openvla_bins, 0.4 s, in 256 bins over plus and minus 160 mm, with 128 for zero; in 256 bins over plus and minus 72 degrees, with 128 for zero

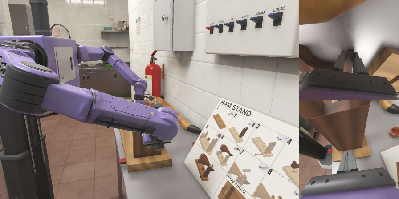R 7 166 739, -17 47 87, 97 -7 22, 3. L -81 119 1305, -12 97 21, 30 24 -92, 27. Base. Camera 469, -1 -97 -25

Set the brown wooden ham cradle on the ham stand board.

128 128 128 128 128 128 17 130 90 100 123 138 122 47 128 128 128
